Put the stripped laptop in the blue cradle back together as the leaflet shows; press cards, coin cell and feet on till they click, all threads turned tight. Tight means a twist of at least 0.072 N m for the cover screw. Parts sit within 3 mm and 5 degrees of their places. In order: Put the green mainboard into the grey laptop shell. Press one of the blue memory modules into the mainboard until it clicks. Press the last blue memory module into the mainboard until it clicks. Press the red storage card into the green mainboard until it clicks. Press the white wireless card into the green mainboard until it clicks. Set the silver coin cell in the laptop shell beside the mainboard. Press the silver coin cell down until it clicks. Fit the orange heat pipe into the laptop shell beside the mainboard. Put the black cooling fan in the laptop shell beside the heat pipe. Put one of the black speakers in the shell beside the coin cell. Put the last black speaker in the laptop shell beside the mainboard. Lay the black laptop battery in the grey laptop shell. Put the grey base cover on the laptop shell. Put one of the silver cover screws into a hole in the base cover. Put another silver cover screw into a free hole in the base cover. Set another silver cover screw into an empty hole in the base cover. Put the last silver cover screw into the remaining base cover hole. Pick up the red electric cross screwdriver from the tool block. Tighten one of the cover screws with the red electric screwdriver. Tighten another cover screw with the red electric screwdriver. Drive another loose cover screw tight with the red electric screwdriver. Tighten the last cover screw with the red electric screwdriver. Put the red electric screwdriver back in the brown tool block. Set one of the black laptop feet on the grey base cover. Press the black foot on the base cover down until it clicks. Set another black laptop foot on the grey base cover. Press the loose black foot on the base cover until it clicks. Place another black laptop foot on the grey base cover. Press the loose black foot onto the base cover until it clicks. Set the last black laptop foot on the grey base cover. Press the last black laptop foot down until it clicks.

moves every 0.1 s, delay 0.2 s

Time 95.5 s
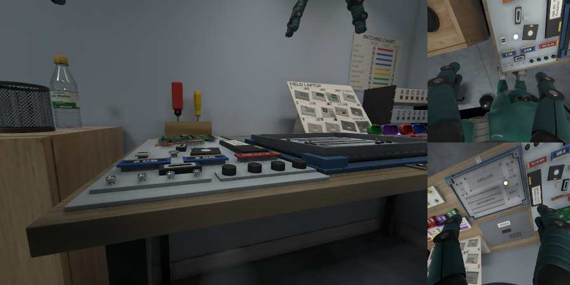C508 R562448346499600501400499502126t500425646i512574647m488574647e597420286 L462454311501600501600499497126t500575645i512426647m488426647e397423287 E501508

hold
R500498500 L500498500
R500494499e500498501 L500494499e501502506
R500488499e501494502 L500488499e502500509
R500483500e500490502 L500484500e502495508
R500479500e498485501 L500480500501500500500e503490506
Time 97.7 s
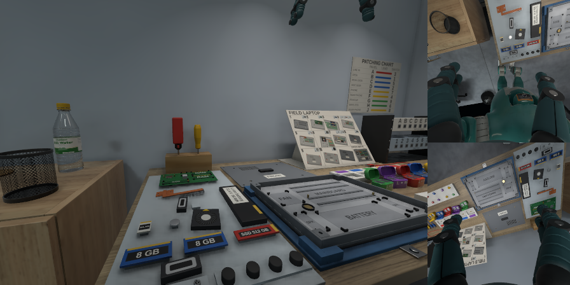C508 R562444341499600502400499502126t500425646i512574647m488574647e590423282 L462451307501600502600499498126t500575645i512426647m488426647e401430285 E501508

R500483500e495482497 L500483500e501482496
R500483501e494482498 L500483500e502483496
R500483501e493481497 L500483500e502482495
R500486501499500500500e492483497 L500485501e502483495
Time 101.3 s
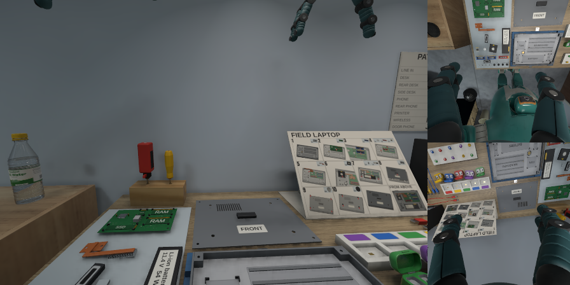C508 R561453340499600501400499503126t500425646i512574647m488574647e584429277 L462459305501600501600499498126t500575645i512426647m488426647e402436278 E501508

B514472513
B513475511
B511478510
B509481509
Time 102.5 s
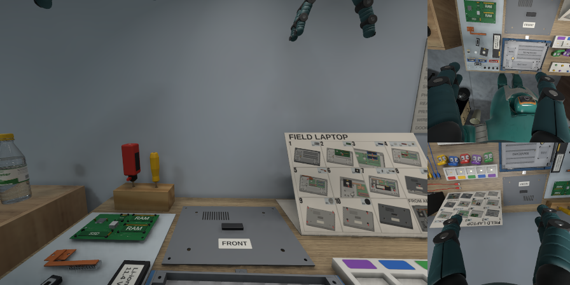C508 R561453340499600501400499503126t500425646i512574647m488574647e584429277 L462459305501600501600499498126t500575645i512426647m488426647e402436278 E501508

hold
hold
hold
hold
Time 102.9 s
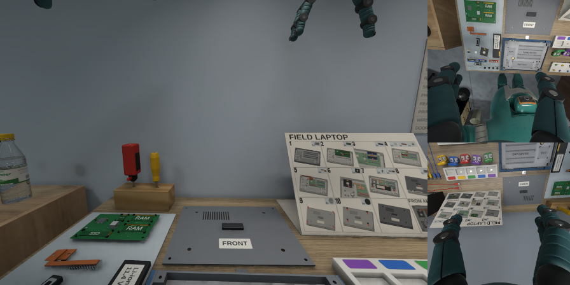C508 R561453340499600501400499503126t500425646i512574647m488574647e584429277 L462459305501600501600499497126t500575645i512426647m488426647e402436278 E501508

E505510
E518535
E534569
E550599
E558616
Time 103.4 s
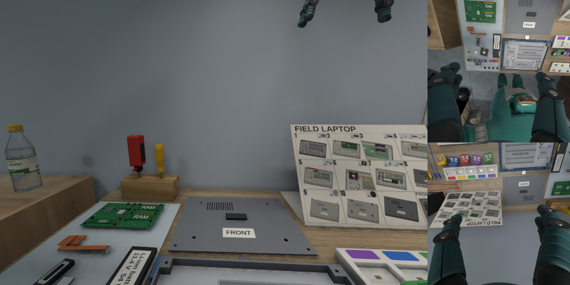C512 R566451337499600501400499507126t500425646i512574647m488574647e586427274 L465457307501600501600499494126t500575645i512426647m488426647e404434282 E504513

E558615
E547595
E530561
hold
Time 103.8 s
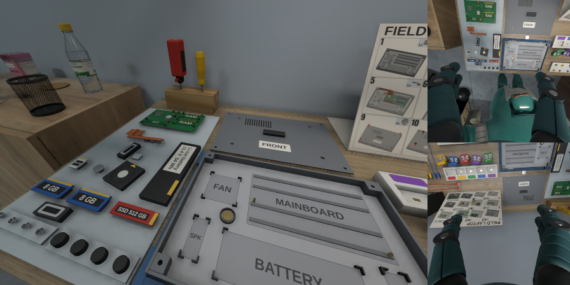C542 R592440319500600501405499532126t500425646i512574647m488574647e595416252 L487446315501600501595499468126t500575645i512426647m488426647e422423307 E519543

hold
hold
hold
hold
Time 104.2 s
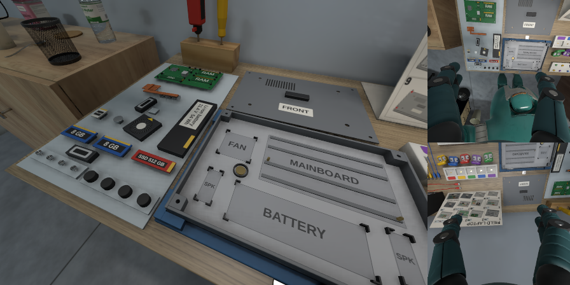C549 R596438315500600501407499537126t500425646i512574647m488574647e596414249 L491443317501600501593499463126t500575645i512426647m488426647e426421312 E522549

hold
R504500490 L499510506t500497500i500503500m500503500e495500499
R508500480e517494477 L497521513t500488500i500512500m500512500e489501498
R511500472e520490468 L495533521t500488500i500512500m500512500e483501496
R512499469e519489464 L493544528t500489500i500511500m500511500e482503498
R512501468e518492465 L491551532t500493500i500511500m500511500e485514503
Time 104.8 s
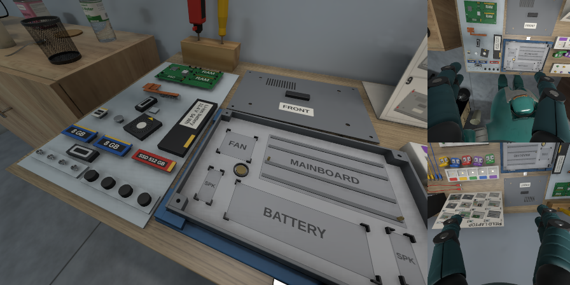C549 R599438310500600501407500537126t500425646i512574647m488574647e602411240 L491450321501600501593499463118t500568646i512433647m488433647e421421311 E522549

R512500468e517496466 L491553534t500494500i500511500m500511500e489522507
R513500468 L491555535500499500500t500495500i500511500m500511500e493525508
R513499467 L492554535t500494500i500511500m500511500e496525508
R513499467 L492553534t500493500i500511500m500511500e498524507
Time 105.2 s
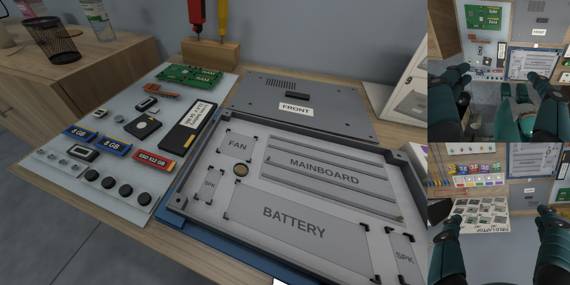C549 R603438298500600501407499537126t500425646i512574647m488574647e608409228 L487469333501600500593500463097t500559646i512445647m488445647e417426312 E522549

R513500467 L492554534t500492500i500511500m500511500e500528508
R513499468 L492554534t500491500i500511500m500511500
R513501468 L492556534500499500500t500491500i500512500m500512500
R512499468 L492553535t500491500i500512500m500512500
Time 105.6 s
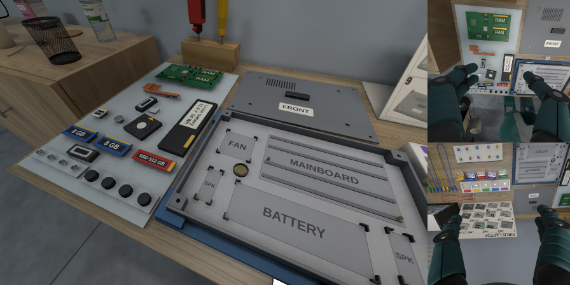C549 R609438283500600502407499537126t500425646i512574647m488574647e615411215 L484493349500600500593500464077t500551646i512458647m488458647e417438316 E522549

R512500468 L492554533t500492500i500512500m500512500
R511500474e504504476 L493556530t500490500i500513500m500513500
R508500480e500498481 L494557527t500488500i500507500m500507500
R504500490 L496556520t500488500i500506500m500506500
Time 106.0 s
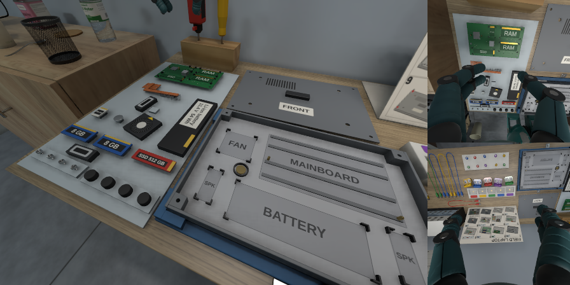C549 R615438267500600501407499537126t500425646i512574647m488574647e620415200 L479520365500600500594500465050t500540646i512473647m488473647e422454320 E522549

R501500497 L498552512t500487499i500504499m500504499
L499540505t500495499i500505499m500505499
L500526501t500480493i500517494m500517494
L500512500t500495500i500501500m500501500
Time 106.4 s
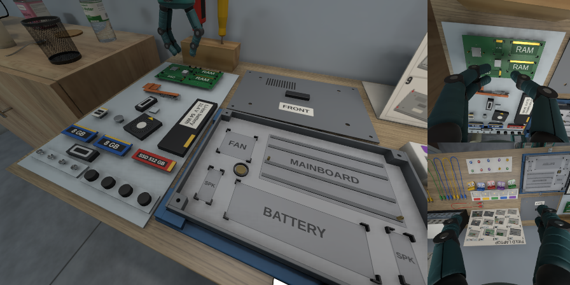C549 R617438264500600501407499537126t500425646i512574647m488574647e620415197 L477544373500600499594500465029t500526646i512480647m488480647e428466321 E522549

Lt500483494i500511496m500511496
Lt500504503i500492503m500492503
Li500494502m500494502
hold
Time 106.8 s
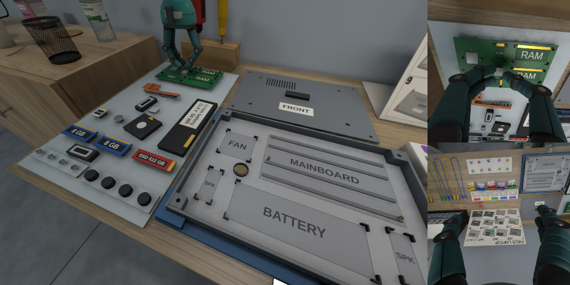C549 R617438264500600501407499537126t500425646i512574647m488574647e619415197 L477548373500600500594500465011t500515643i512488645m488488645e429468321 E522549

hold
hold
L500505498
L499510497500501499500
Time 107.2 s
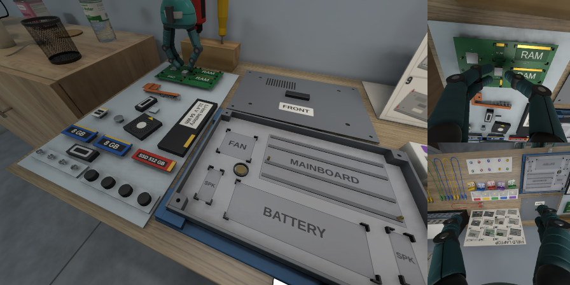C549 R617438264500600501407499537126t500425646i512574647m488574647e619415197 L477548373500600500594500465020t500519645i512482646m488482646e429468321 E522549

L499512498
L499509500500501500500
L500505500
hold
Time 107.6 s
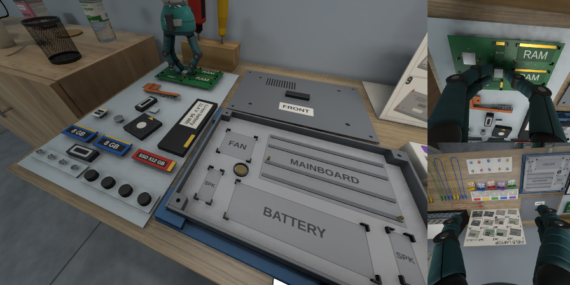C549 R617438264500600501407499537126t500425646i512574647m488574647e620415197 L477552372501600500593499464020t500519645i512482647m488482647e428470320 E522549

hold
Lt500495500i500505500m500505500
hold
Lt500495500
Lt500501500i500505500m500505500
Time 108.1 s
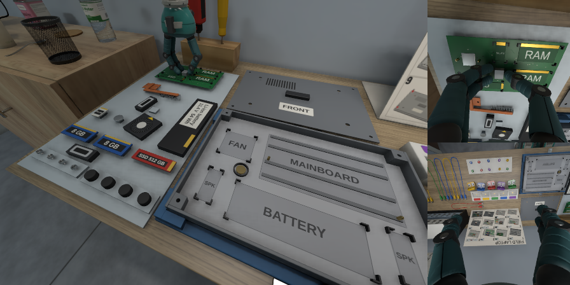C549 R617438264500600501407499537126t500425646i512574647m488574647e619415197 L477553372500600500593500464015t500517646i512485647m488485647e429470320 E522549

L500501500t500497499i500502499m500502499
Lt500491496i500506497m500506497
Lt500484493i500509496m500509496
Lt500484493i500510496m500510496
hold
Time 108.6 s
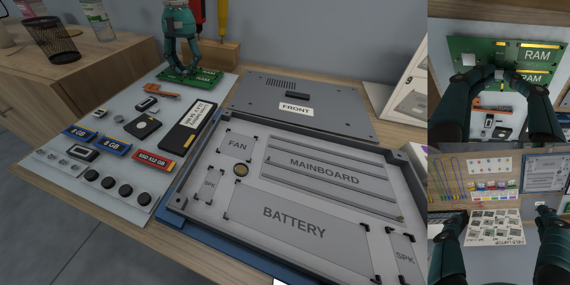C549 R617438264500600501407499537126t500425646i512574647m488574647e619415197 L477553372500600500593500464010t500514645i512487646m488487646e429470320 E522549

Lt500486494i500510496m500510496
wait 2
L500492500
L502484497
L511477486
L520476472
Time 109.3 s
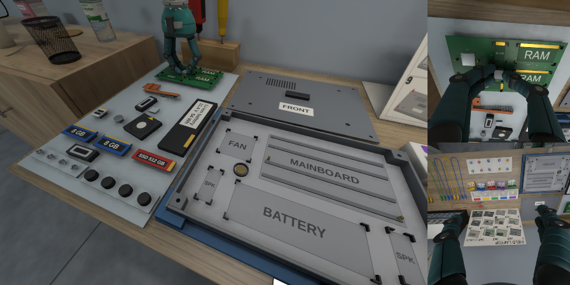C549 R617438264500600501407499537126t500425646i512574647m488574647e619415197 L477551372500600500593500464010t500514645i512487646m488487646e428468320 E522549

L529483459
L534492451
L537498448e511495502
L538499448e517496503
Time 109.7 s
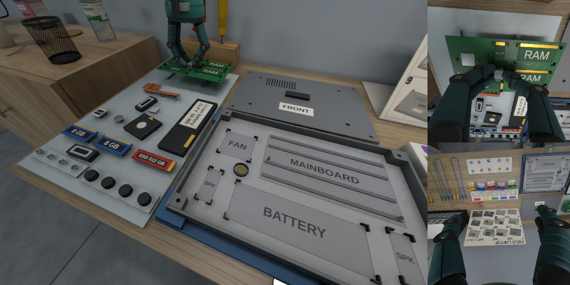C549 R617438264500600501407499537126t500425646i512574647m488574647e620415197 L487543358500600501593500464010t500514645i512487646m488487646e426463321 E522549

L538500447
L538500447
L537499448
L537500448
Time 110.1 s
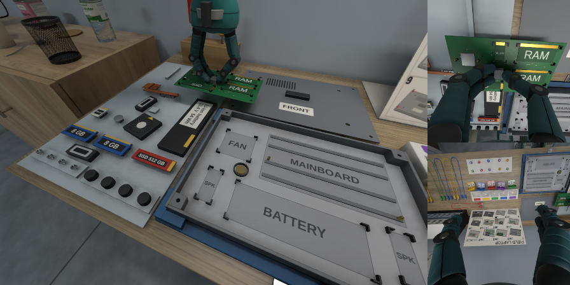C549 R617438264500600501407499537126t500425646i512574647m488574647e620415197 L502543338500600501593500464010t500514645i512487646m488487646e432462322 E522549

L537500448
L538499448
L538499448
L537500448e546504490
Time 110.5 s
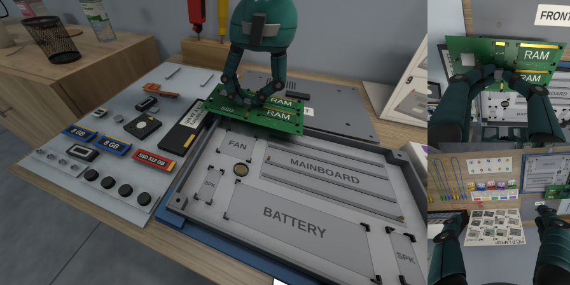C549 R617437264500600501407499537126t500425646i512574647m488574647e620415197 L518543315500600501593500464010t500514645i512487646m488487646e447465322 E522549

L535503452e544504487
L531506458
L520510472
L510513486
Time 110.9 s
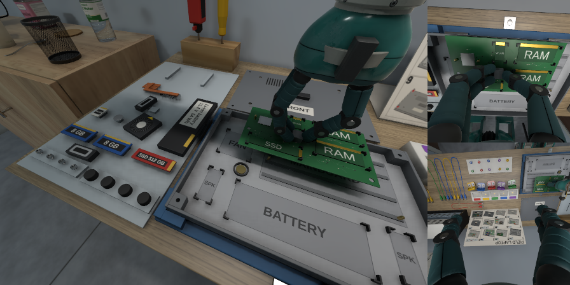C549 R617437264500600501407499537126t500425646i512574647m488574647e619415197 L537543291500600501593500464010t500514645i512487646m488487646e471468315 E522549

L503508495499500499500
hold
L500500501
hold
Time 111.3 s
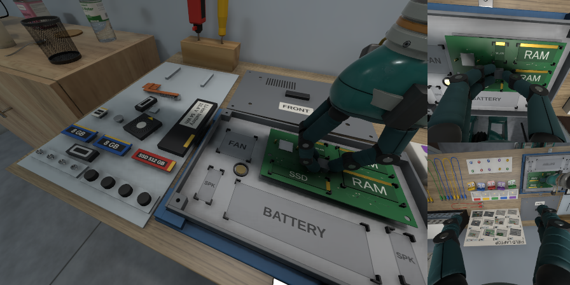C549 R617438264500600501407499537126t500425646i512574647m488574647e619415197 L541548285501600500593500464010t500514645i512487646m488487646e474471313 E522549

hold
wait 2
L501503501501500500500
L502507503501500501500
L501507502
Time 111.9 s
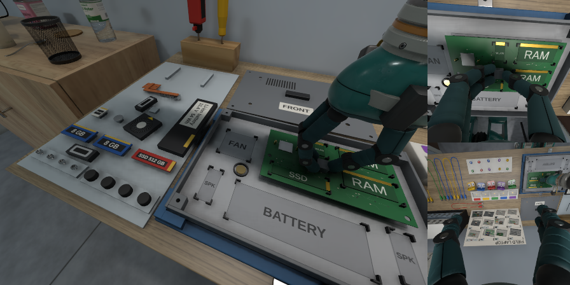C549 R617438264500600501407499537126t500425646i512574647m488574647e619415197 L541548285501600500593499464010t500514645i512487646m488487646e474471314 E522549

L500505501
L500503500
hold
hold
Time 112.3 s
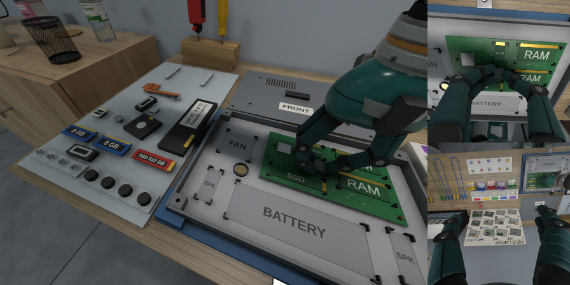C549 R617438264500600501407499537126t500425646i512574647m488574647e619415197 L541551286500600501593500464010t500514645i512487646m488487646e475472313 E522549

Lt500490496i500508497m500508497
L500499500t500497499i500503499m500503499
Lt500501500i500499500m500499500
L500499500t500502500i500498500m500498500
Lt500502500i500497500m500497500
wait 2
Lt500501500i500499500m500499500
L499498500t500501500i500499500m500499500
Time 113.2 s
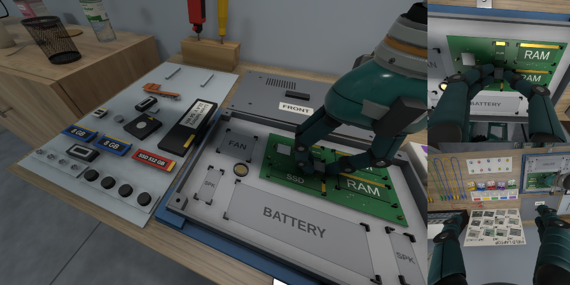C549 R617438264500600501407499537126t500425646i512574647m488574647e620415197 L541551286500600501593500464017t500517645i512483646m488483646e475472313 E522549

L497490500500501500500t500502500
L490483501500503500500t500504500i500497500m500497500
L472483505500510500500
L455487508500518500500
L444493510500525500500
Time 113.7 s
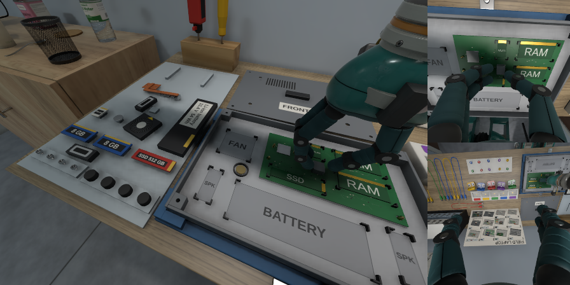C549 R617438264500600501407499537126t500425646i512574647m488574647e619415197 L539547286500600501592500462020t500519645i512482646m488482646e473470314 E522549

L440498510500530500500
L442500509500532501500
L445500509500532501500
L447500509500533501500e450484500
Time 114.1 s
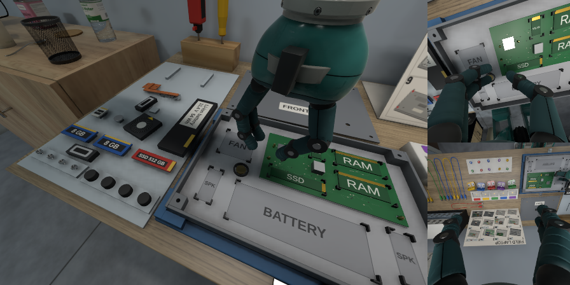C549 R617438264500600501407499537126t500425646i512574647m488574647e620415197 L514543290501600501569500428024t500522645i512480646m488480646e446463322 E522549

L448500509500533501500e450483496
L448500509500533500500e448484492
L446501508499533500500e445485487
L444500509500532501500e442482482
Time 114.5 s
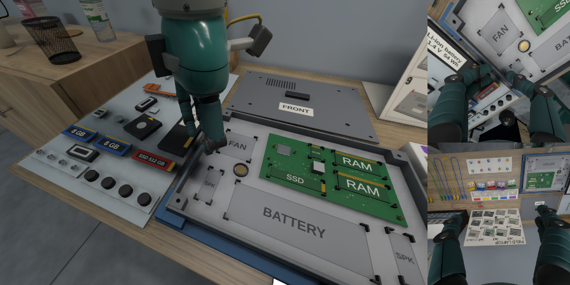C549 R617438264500600501407499537126t500425646i512574647m488574647e619415197 L490543294501600502526501404025t500522645i512480646m488480646e423457320 E522549

L442500510500531500500
L444502509500527500500
L450504508500521500500
L465508506500513501500
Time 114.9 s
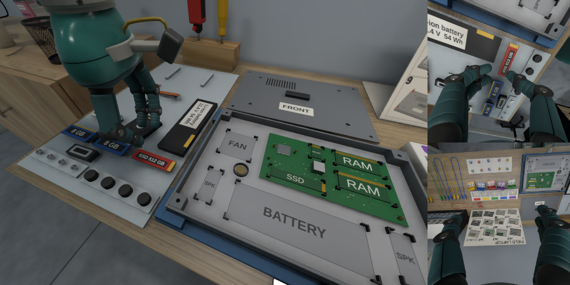C549 R617438264500600501407499537126t500425646i512574647m488574647e619415197 L465543298501600501480501402025t500522645i512480646m488480646e397449309 E522549

L481510504500507501500
L493507502
hold
hold
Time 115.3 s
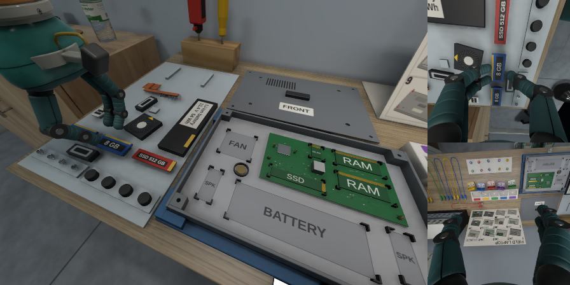C549 R617438264500600501407499537126t500425646i512574647m488574647e620415197 L452546300501600501463501407025t500522645i512480646m488480646e389448303 E522549

hold
hold
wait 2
L500507502
L499514503
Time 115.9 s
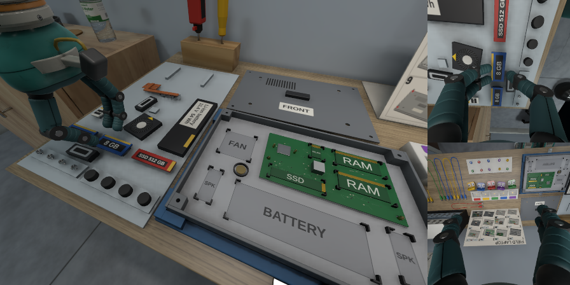C549 R617438264500600501407499537126t500425646i512574647m488574647e619415197 L452547300500600501463501407025t500522645i512480646m488480646e389448303 E522549

L499515502
L500512501
L500507500
hold
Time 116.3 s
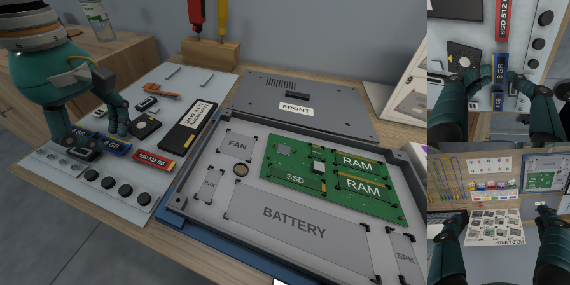C549 R617438264500600501407499537126t500425646i512574647m488574647e619415197 L452553301500600501463501407025t500522645i512480646m488480646e390451305 E522549

hold
L500500500t500496500i500504500m500503500
Lt500495500m500504500
Li500504500m500504500
Lt500495500i500504500m500504500
